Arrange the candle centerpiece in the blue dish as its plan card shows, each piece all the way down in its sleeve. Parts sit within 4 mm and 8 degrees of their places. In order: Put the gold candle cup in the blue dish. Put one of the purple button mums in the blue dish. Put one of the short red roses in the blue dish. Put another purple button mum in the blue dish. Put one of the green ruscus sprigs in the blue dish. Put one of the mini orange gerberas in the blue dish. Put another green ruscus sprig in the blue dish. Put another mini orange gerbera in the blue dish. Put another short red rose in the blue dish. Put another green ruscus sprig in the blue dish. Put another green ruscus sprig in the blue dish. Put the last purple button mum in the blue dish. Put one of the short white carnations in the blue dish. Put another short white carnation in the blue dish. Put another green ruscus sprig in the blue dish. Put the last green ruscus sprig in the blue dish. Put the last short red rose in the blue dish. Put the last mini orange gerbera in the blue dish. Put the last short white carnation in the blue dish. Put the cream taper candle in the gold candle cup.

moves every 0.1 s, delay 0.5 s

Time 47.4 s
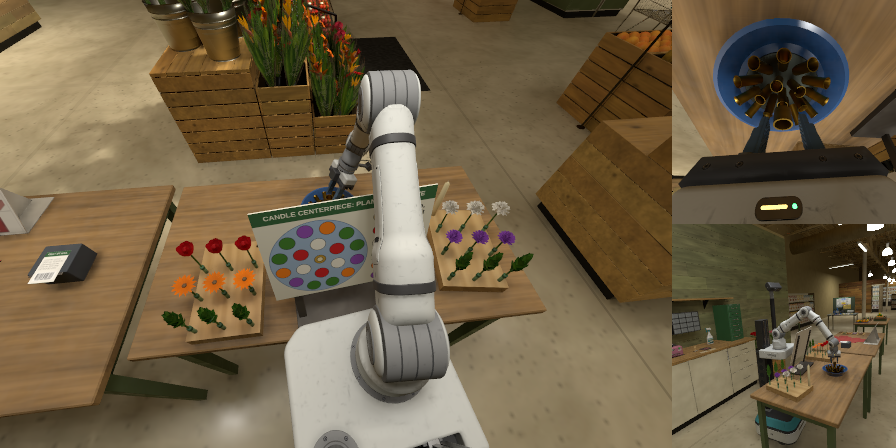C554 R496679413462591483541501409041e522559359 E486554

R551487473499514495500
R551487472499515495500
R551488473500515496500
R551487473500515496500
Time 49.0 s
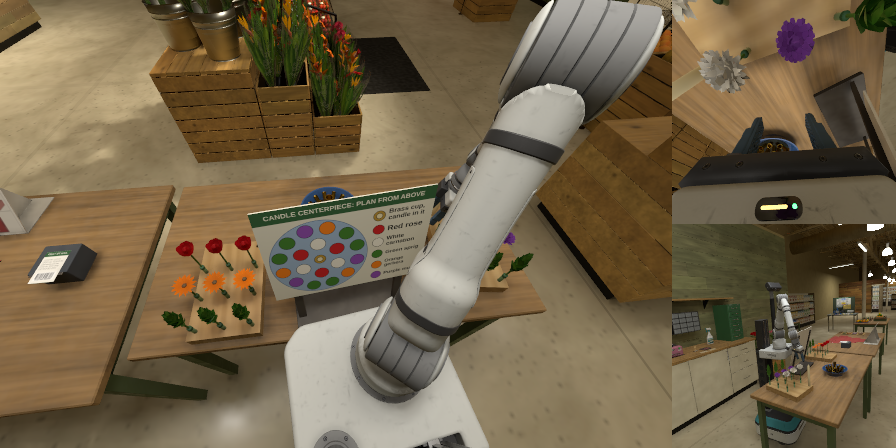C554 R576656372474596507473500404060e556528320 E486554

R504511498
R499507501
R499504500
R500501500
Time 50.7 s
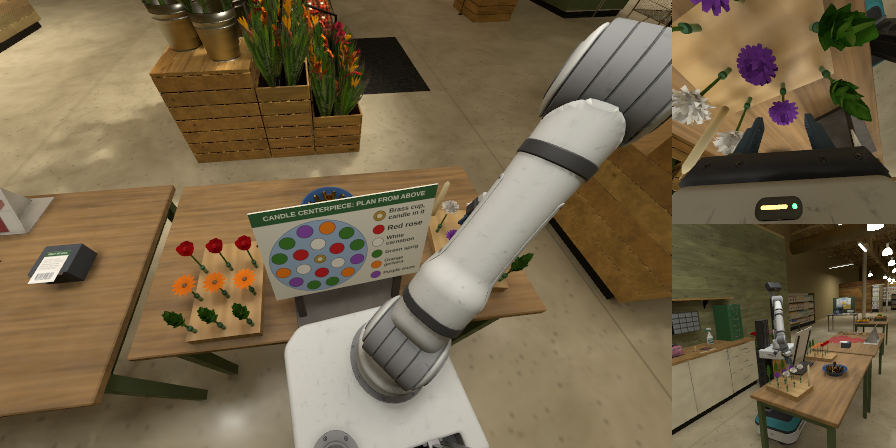C554 R594665362476597509465500406057e569532317 E486554

hold
R500500500500500500497
hold
R500495500500500500497
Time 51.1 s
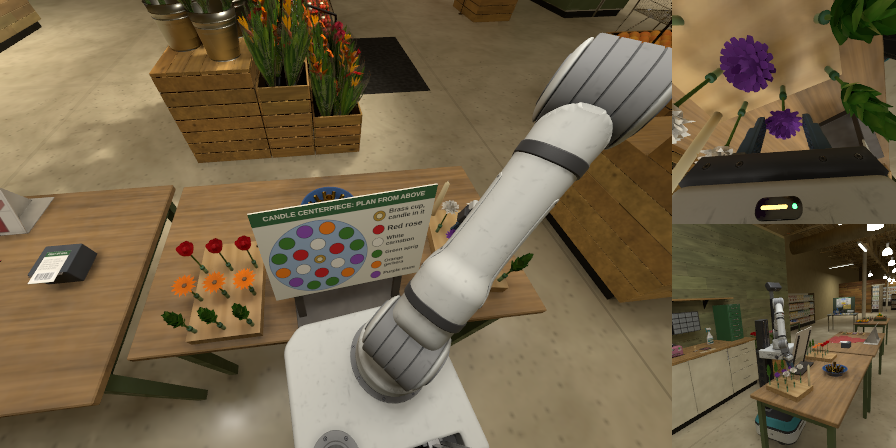C554 R592673362476597509465500406052e572536322 E486554

R500487500500500500497
R500476500500500500497
R499467500500500500497
R492467505500499500497
R480474513501499499497
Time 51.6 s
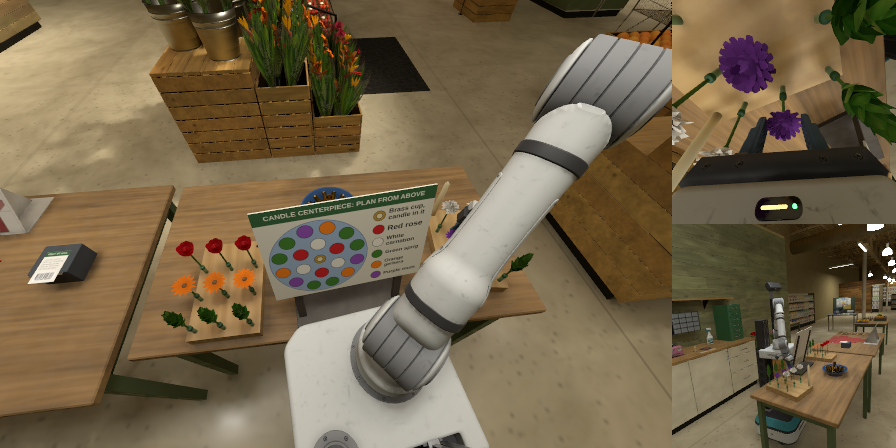C554 R592673363476597509465500406047e573537322 E486554

R467482520501497498497
R458486525503494497497
R453489526504490495497
R451491525505487493497
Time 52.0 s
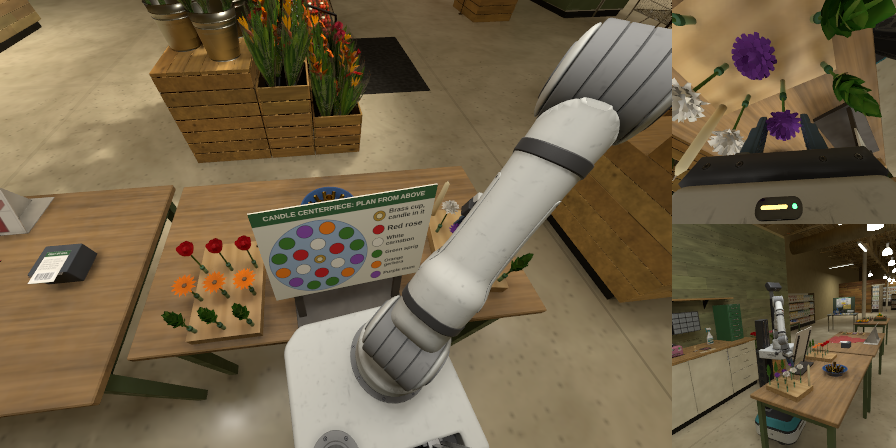C554 R592663363476597509465500406046e569532318 E486554

R452493523505485491500
R453494521506484490497
R454495519506484490500
R453496517505484490500
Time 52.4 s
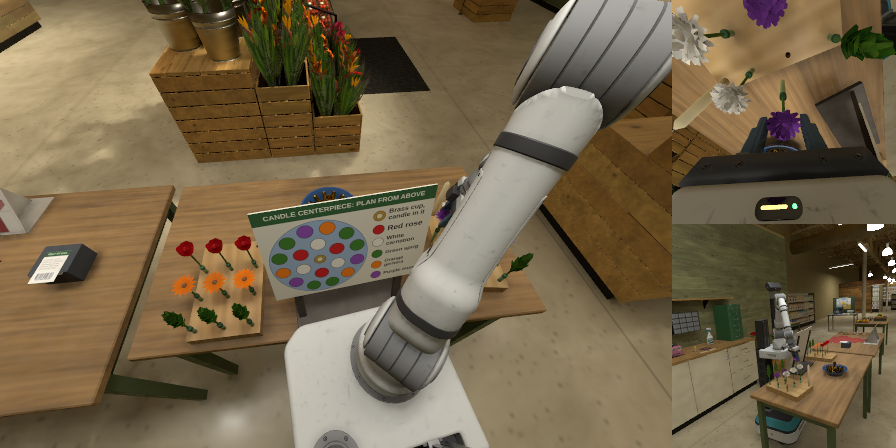C554 R581656370478597510469503405045e558527316 E486554

R452497516504483490500
R452498514504483490500
R452499512504483490500
R451499509503484489500
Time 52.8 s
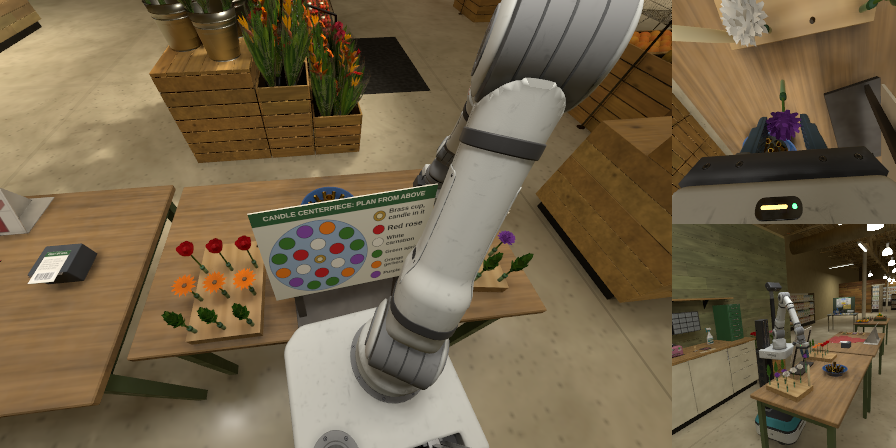C554 R559653380489598514492513401045e545524317 E486554

R450500506502484489500
R450501504502484489500
R451503501502484489500
R451503499501484488500
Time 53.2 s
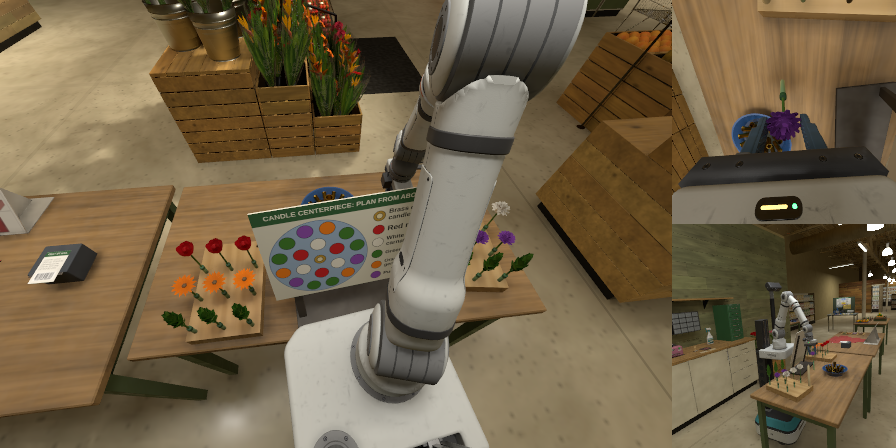C554 R543652386499598518514518403045e534522317 E486554

R450504497501484488500
R450505495500484488500
R451506493499484488500
R451507492499484488500
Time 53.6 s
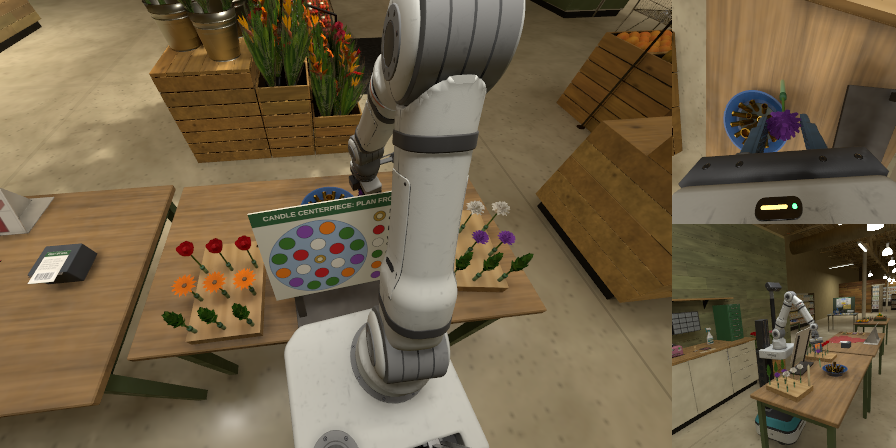C554 R520652389511597522541516410045e523523317 E486554

R449508490499486489500
R448509488499488490500
R448511486499490492500
R448513485499493495500
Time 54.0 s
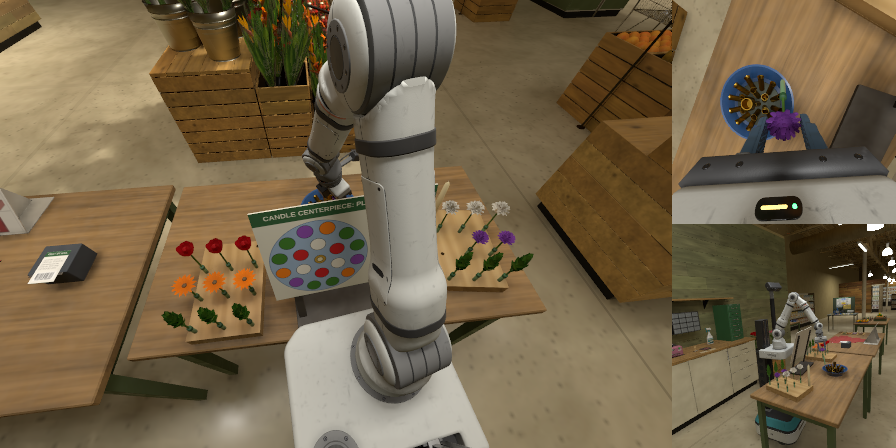C554 R500654387522594527562508422045e511525319 E486554

R454514486499496497500
R464516490
R479516496
R494514502
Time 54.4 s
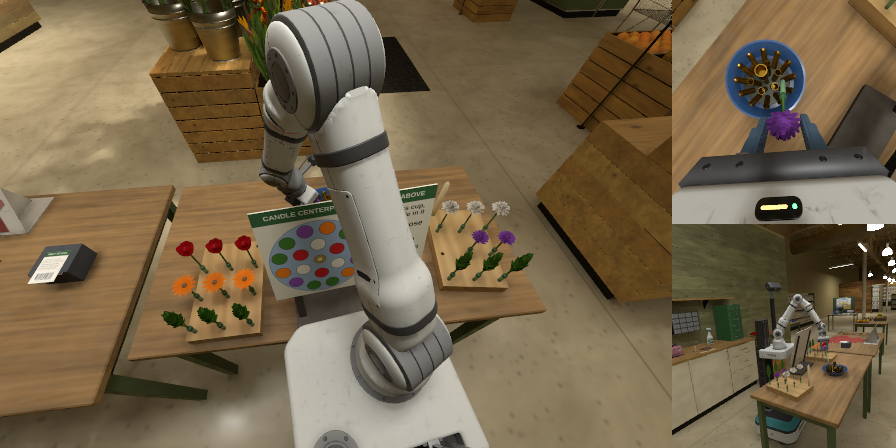C554 R480657383531590530576496435045e497529320 E486554

R503510505
R505506504
hold
hold
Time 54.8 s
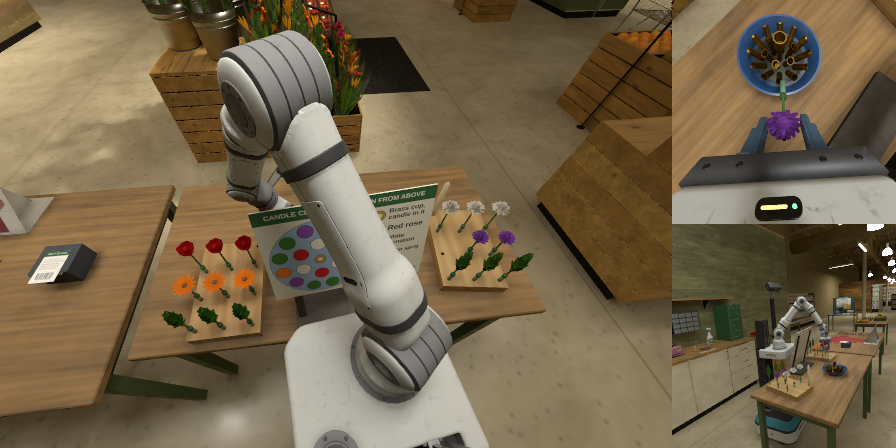C554 R464662379533589531579492439045e484535320 E486554

hold
R502503503
R503506506
R505509507
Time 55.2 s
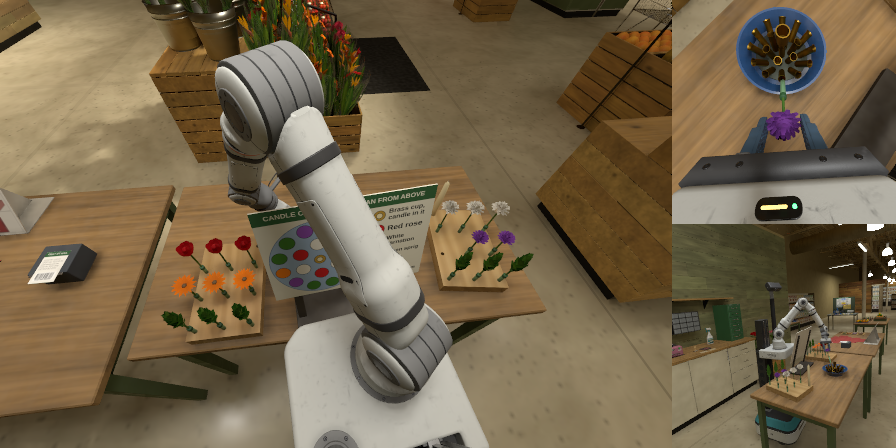C554 R463667380533589531579492439045e481539322 E486554

R506510507
R509513509
R510516511
R509515510
R506511508
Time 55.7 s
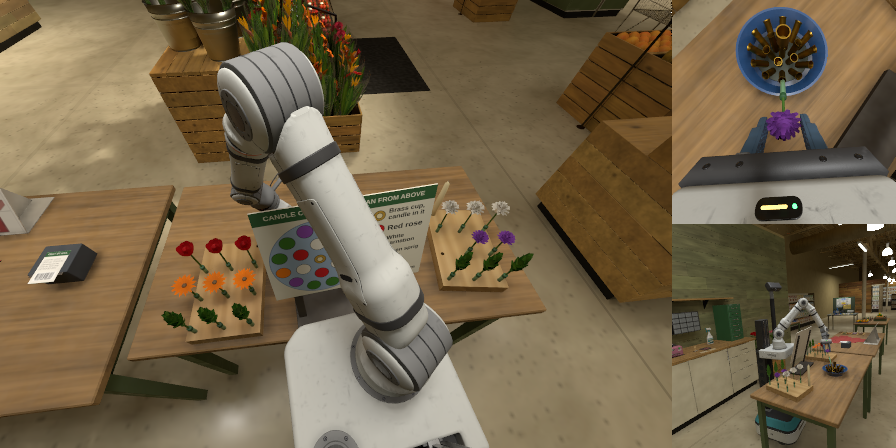C554 R464669381533589531579492439045e481539324 E486554

R504505504
hold
hold
hold
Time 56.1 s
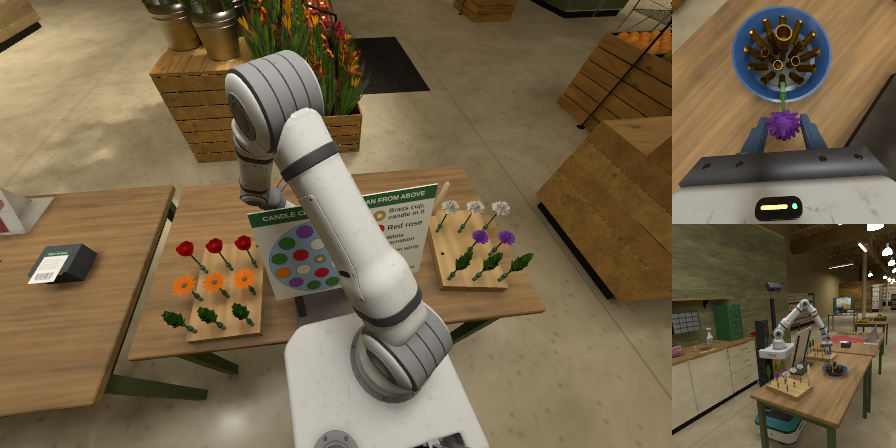C554 R467673384533589531579492439045e481543328 E486554

hold
R502502501500500500511
hold
hold
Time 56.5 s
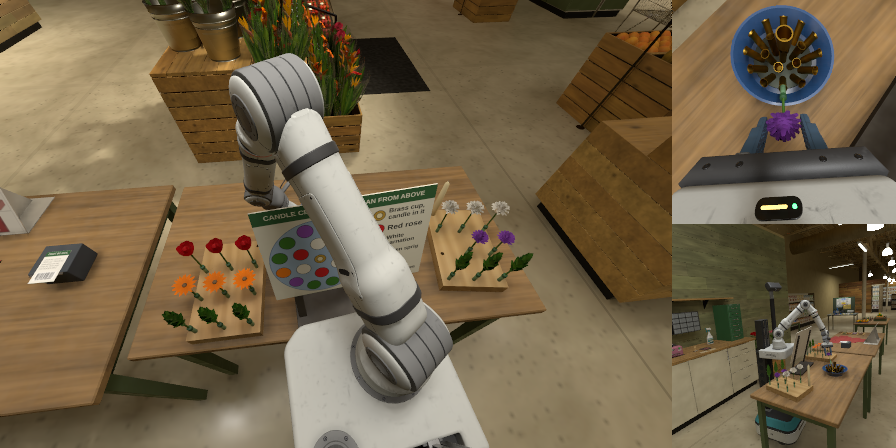C554 R468676386533589531579492439045e481544330 E486554

hold
R498495498
R495488496
R491478492
R486468487
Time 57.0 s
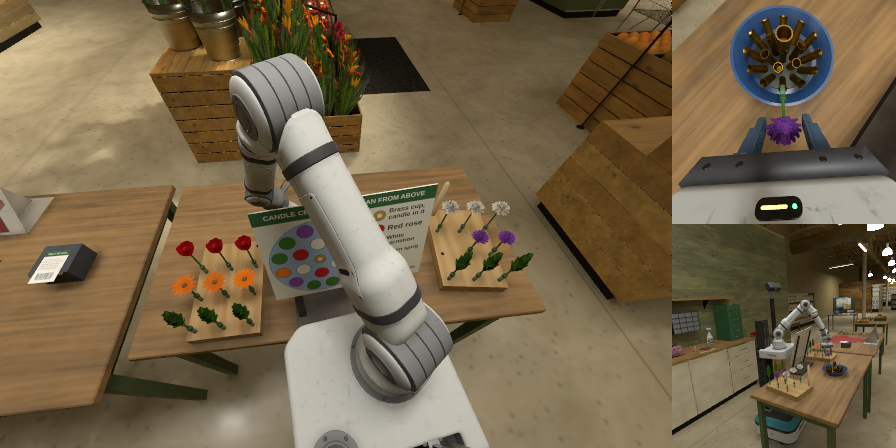C554 R469676386533589531579492439055e481544330 E486554

R478465483498500501503
R468467479495500504500
R459474477491500507500
R452480475488500510500
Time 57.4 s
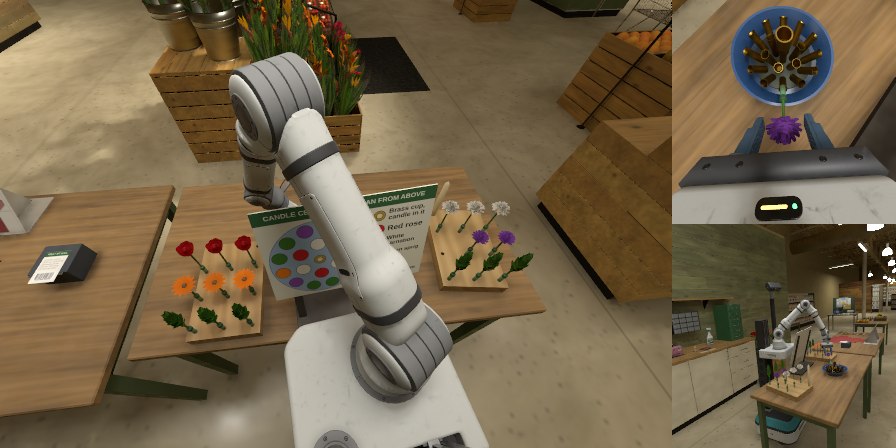C554 R468675386532589531579492439056e481543329 E486554

R448486474486500512500
R446489474486500513500
R446491474485500514500
R446492473485500514500
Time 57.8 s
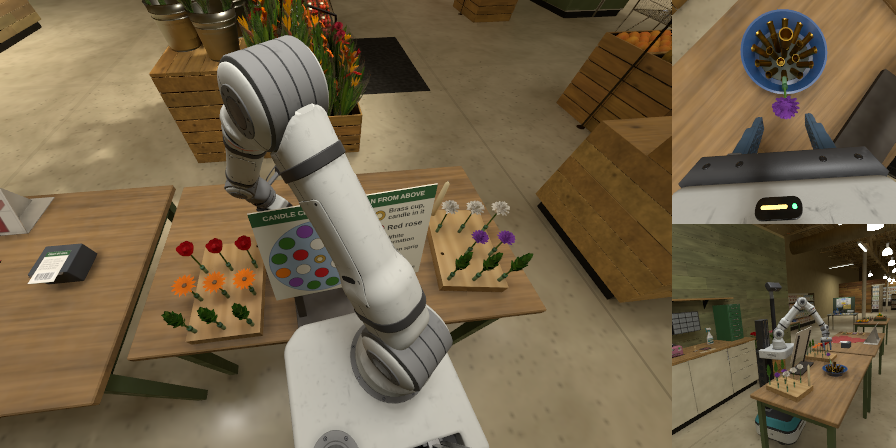C554 R462663381532590530579492439059e482536321 E486554

R445493474485500514500
R445494474485500514500
R445494474486500513500
R446496474487500512500
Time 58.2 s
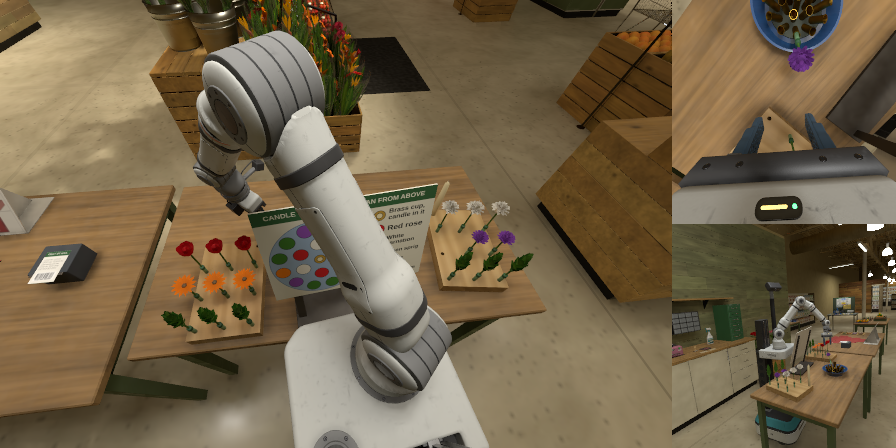C554 R440655370517598513580494441059e481535316 E486554

R448499475490500509500
R454504478494500506500
R466509483497500503500
R481512490
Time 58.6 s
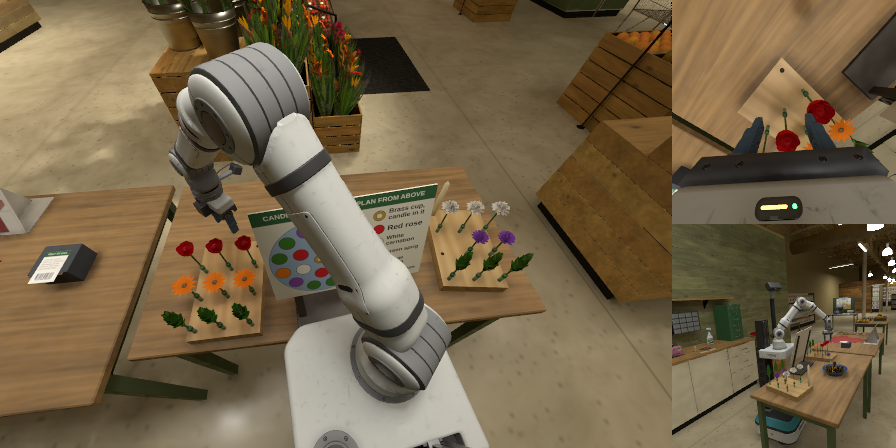C554 R418652359498600493581497441059e477537316 E486554

R493512495
R498507498
R500503499
R500501500
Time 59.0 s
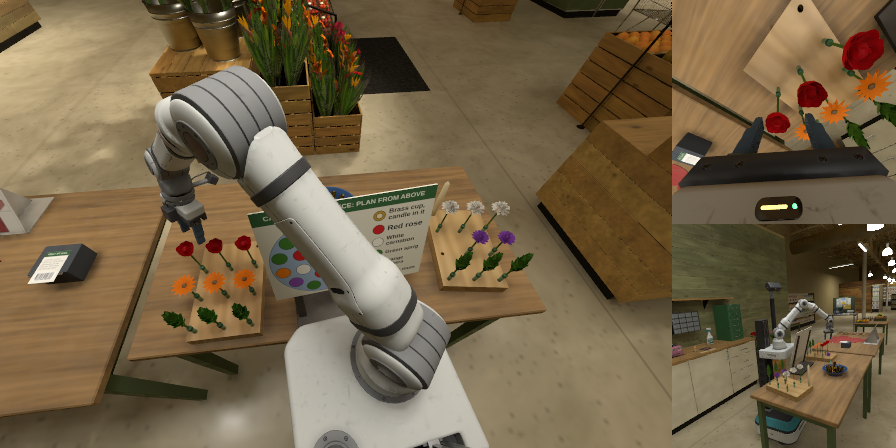C554 R398651349486597480581499442059e469543316 E486554

hold
hold
hold
R499505498
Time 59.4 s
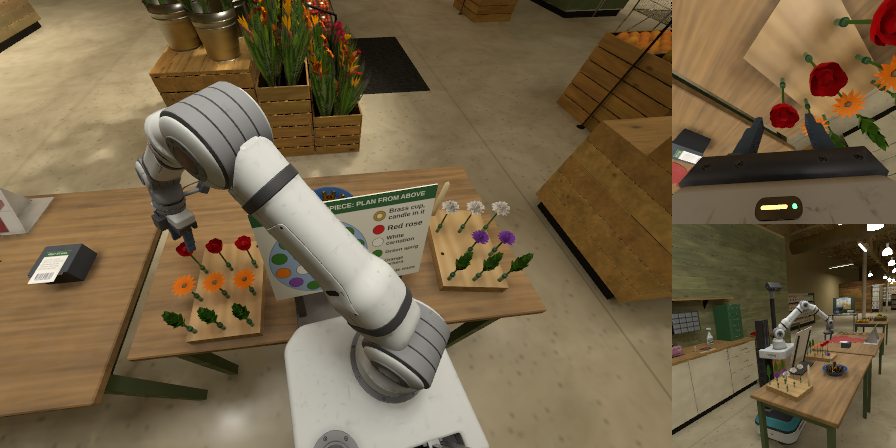C554 R393655346485597479581500442059e465546315 E486554

R497511497500500500497
R496518495
R496520495
R498518496500500500497
R498512498
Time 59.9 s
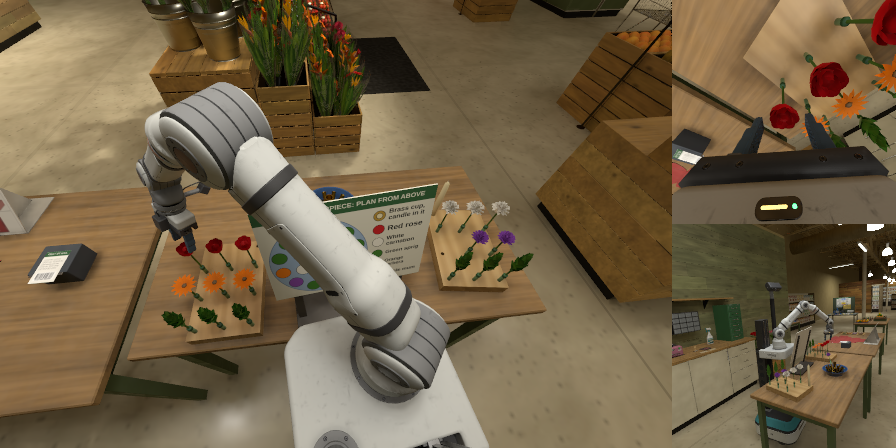C554 R393656346485597479581500442059e465546316 E486554

R499506499500500500497
hold
R500499500500500501497
R501499500
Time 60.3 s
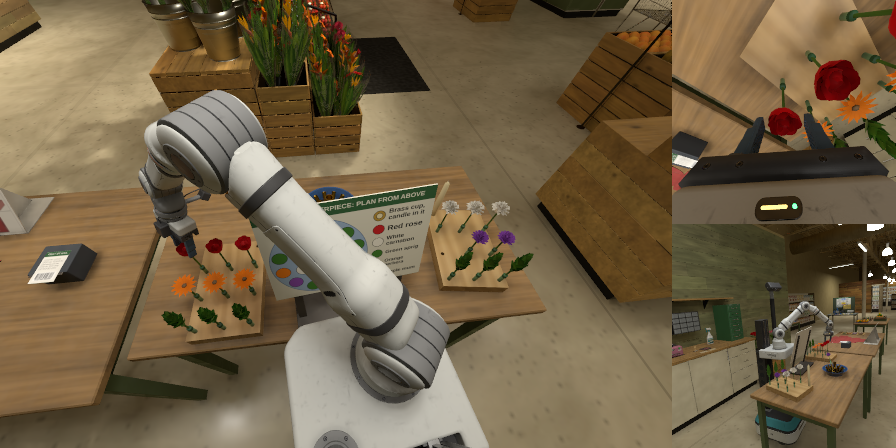C554 R391662345485597479581499442056e463549316 E486554

R501499500500500500497
hold
R500499500500500500497
R500491500
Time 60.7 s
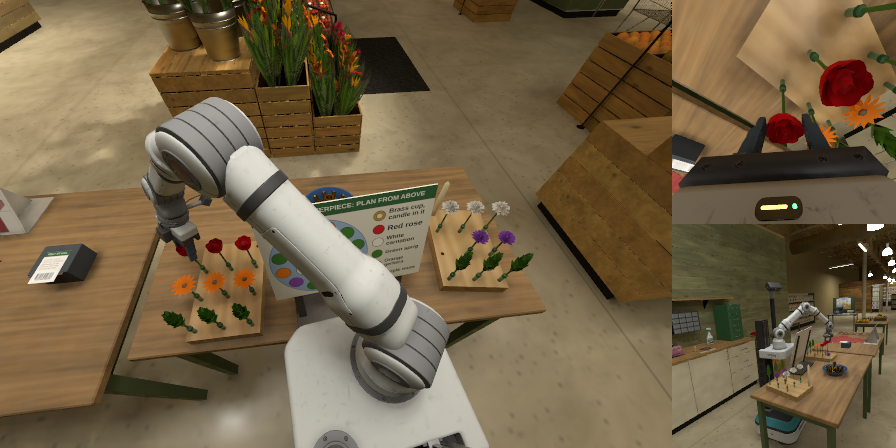C554 R391665344485597479581500442050e461551317 E486554

R500481500500500500497
R500471500500500500497
R502467502500500500497
R510471512501500500497
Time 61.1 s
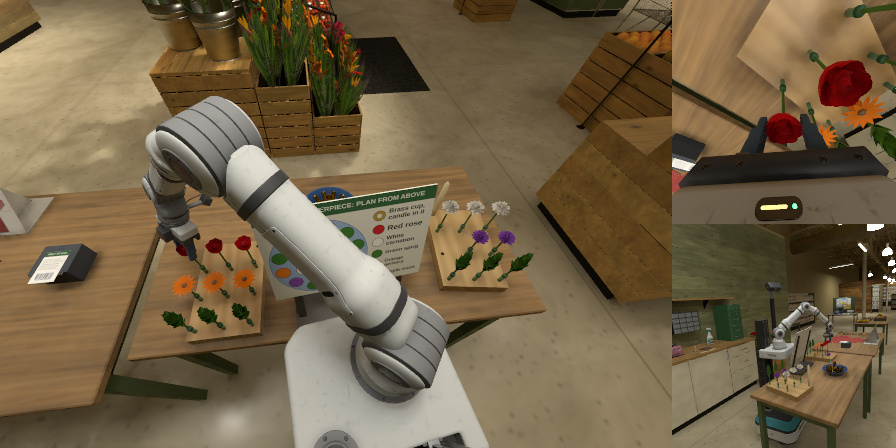C554 R391665344485597479581500442045e461551317 E486554

R519479524501500500497
R530487535502500500497
R535490541503500500497
R540493541504500500497
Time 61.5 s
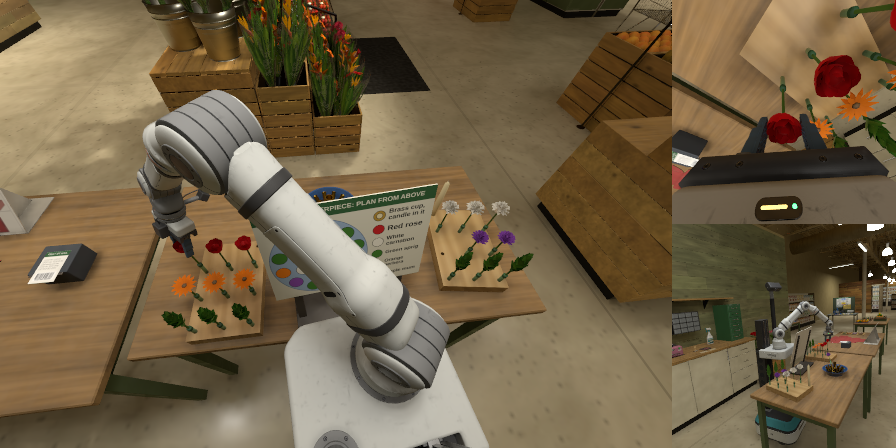C554 R391659344485597479581500442044e464548315 E486554

R542494540505500500497
R544495538506500500500
R545495536506500500497
R547496533506500500500
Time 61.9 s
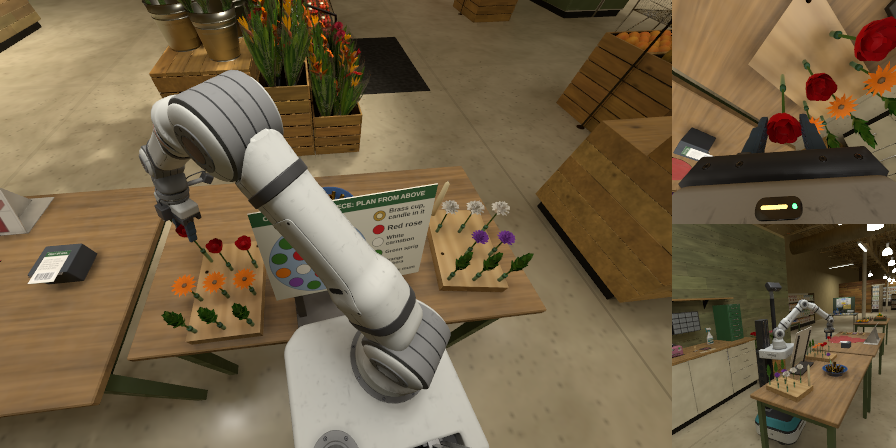C554 R398649352485597480581501442043e470543317 E486554

R549497530507500500500
R552497525507500501497
R554496521506500501500
R555496517506500500500
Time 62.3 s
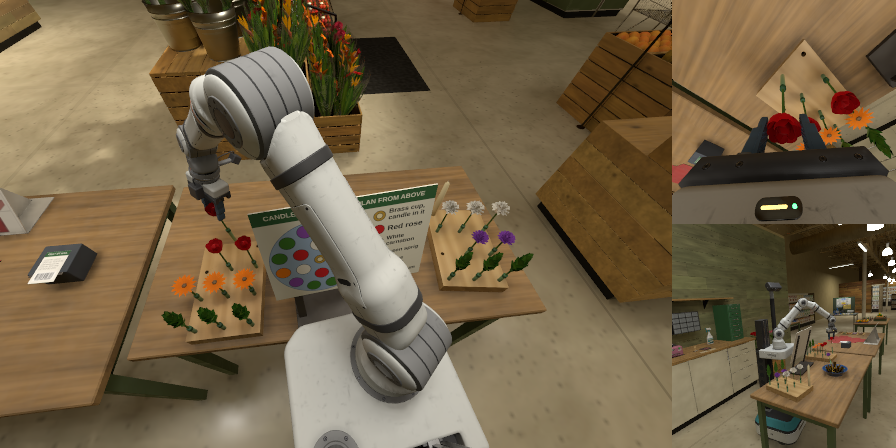C554 R414647368484598487581505442043e479539321 E486554

R555497514506500499500
R556497509507500500500
R557497506506500500500
R558497503506500500500
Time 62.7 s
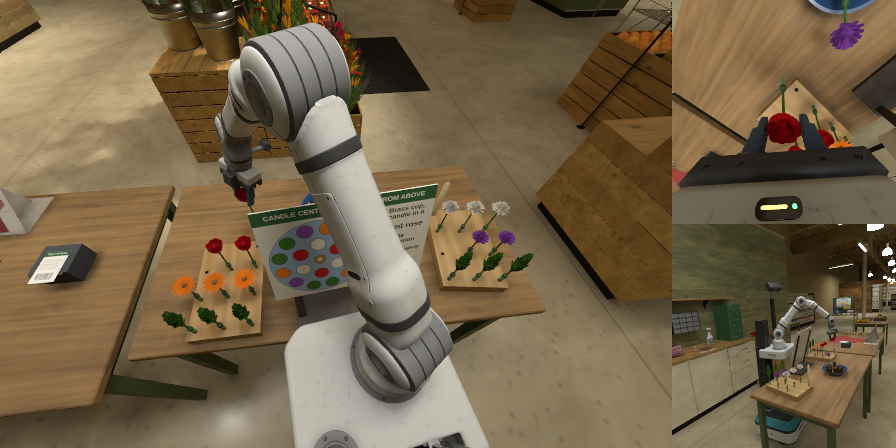C554 R434646381483598495581511443043e490534323 E486554

R557499501505500500500
R557500498504500500500
R555502497
R547505498502500499500
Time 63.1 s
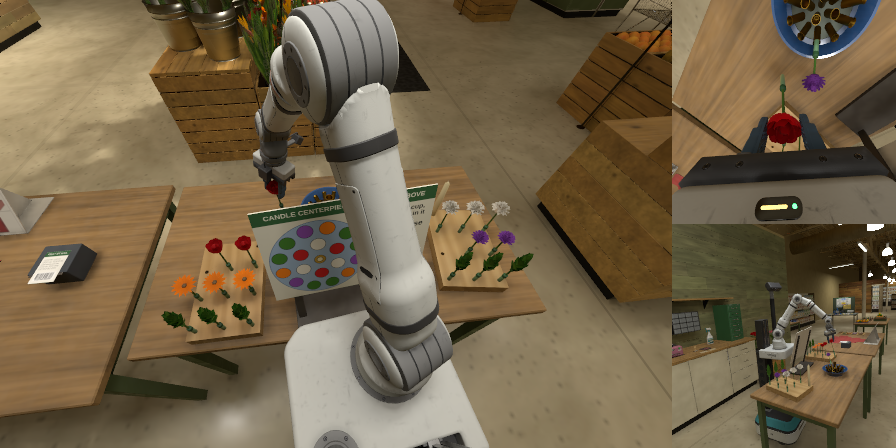C554 R456644386482598503581517444043e502528321 E486554

R536510499501500499497
R520513501
R508515504
R501511504
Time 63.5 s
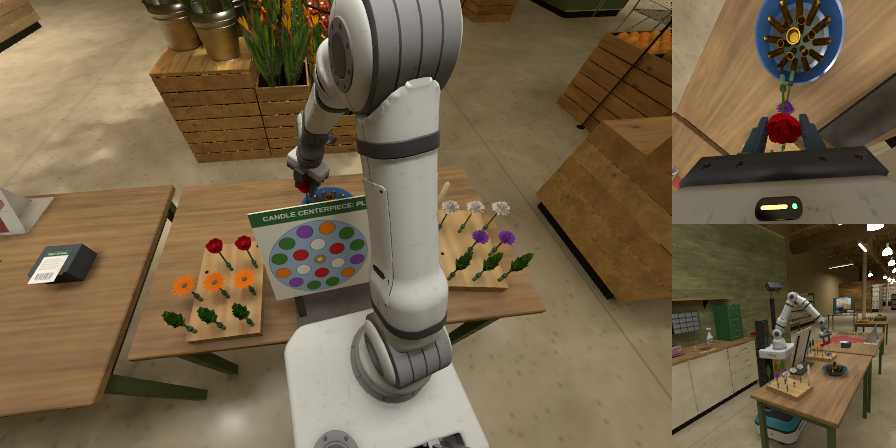C554 R476644387481598510581521446043e513523316 E486554

R499506503
hold
hold
R500503502
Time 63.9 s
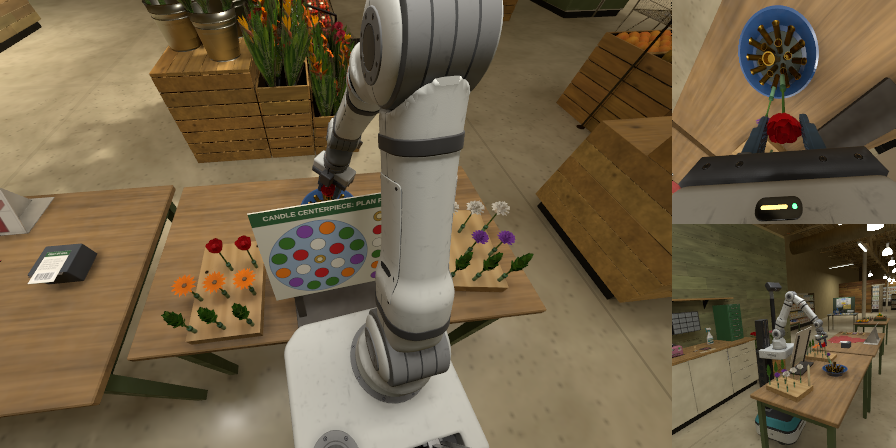C554 R494647387482598512581522446043e518523317 E486554

R499507503
R499510504
R500512505
R500517507
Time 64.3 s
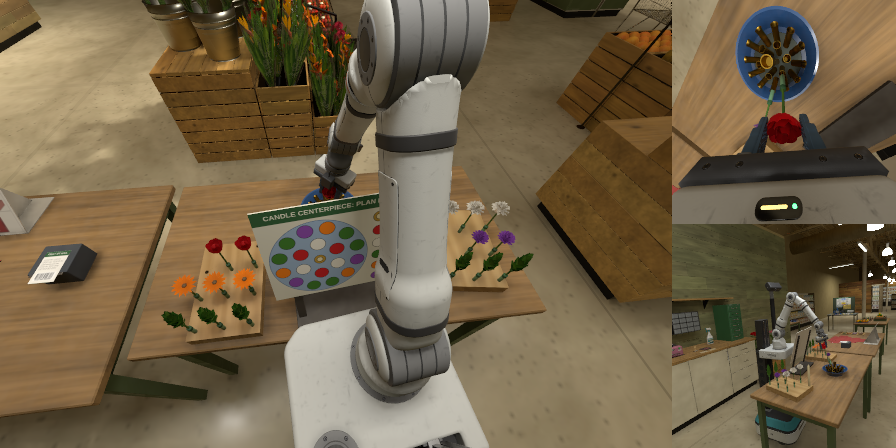C554 R494650388482598512581521446043e518524320 E486554

R500521508
R500519507
R500513505
R500506502
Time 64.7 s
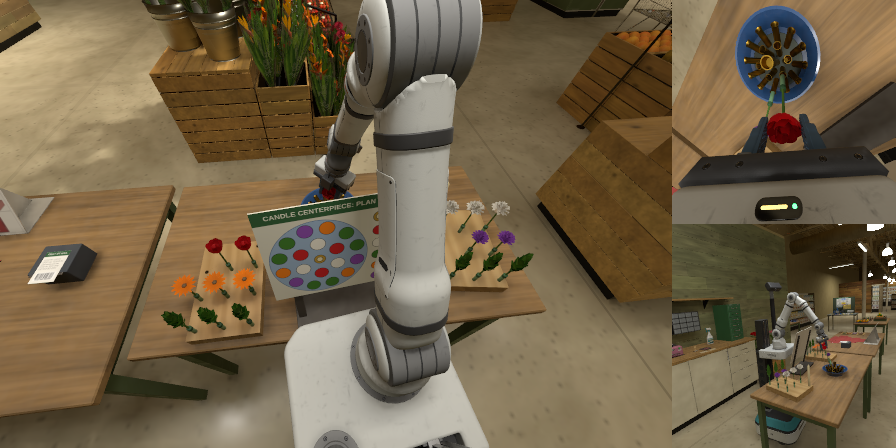C554 R494653389482598512581521446043e517525322 E486554

hold
hold
R500503501500500500511
hold
